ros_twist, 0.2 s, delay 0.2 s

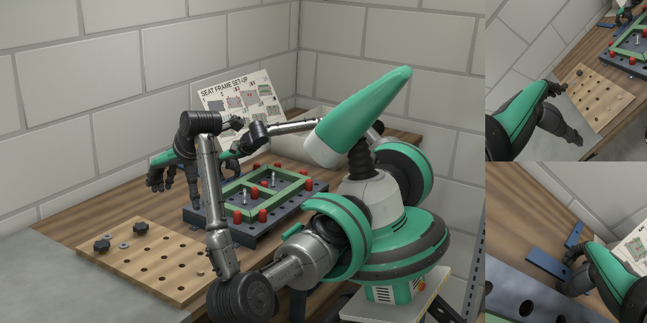R 650 -163 16, 4 0 -100, 100 -2 4, 41, tips 15 19 125, 23 75 125, 7 74 125, -10 40 66, -21 39 59. L 358 382 270, 0 0 -100, -97 24 0, 96, tips 15 12 123, 21 -106 124, 4 -106 125, -13 -107 122, -28 -104 102. Base. Camera -371 1155 804, 54 -74 -40, -81 -59 1

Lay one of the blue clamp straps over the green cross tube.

right_twist: {linear: {x: 0.000, y: 0.000, z: 0.000}, angular: {x: 0.00, y: 0.00, z: 0.00}}
right_gripper: {position: 0.015}
right_thumb: {thumb_x: 0.006, thumb_y: 0.026, thumb_z: -0.010}
right_index: {index_x: 0.000, index_y: 0.004, index_z: -0.005}
right_middle: {middle_x: -0.005, middle_y: 0.007, middle_z: -0.005}
right_ring: {ring_x: 0.000, ring_y: 0.000, ring_z: -0.005}
right_little: {little_x: 0.000, little_y: 0.000, little_z: 0.000}
left_twist: {linear: {x: 0.000, y: 0.000, z: 0.000}, angular: {x: 0.00, y: 0.00, z: 0.00}}
left_gripper: {position: 0.096}
left_thumb: {thumb_x: 0.000, thumb_y: 0.000, thumb_z: 0.000}
left_index: {index_x: 0.000, index_y: 0.000, index_z: 0.000}
left_middle: {middle_x: 0.000, middle_y: 0.000, middle_z: 0.000}
left_ring: {ring_x: 0.000, ring_y: 0.000, ring_z: 0.000}
left_little: {little_x: 0.000, little_y: 0.000, little_z: 0.000}
cmd_vel: {linear: {x: 0.000, y: 0.000}, angular: {z: 0.00}}
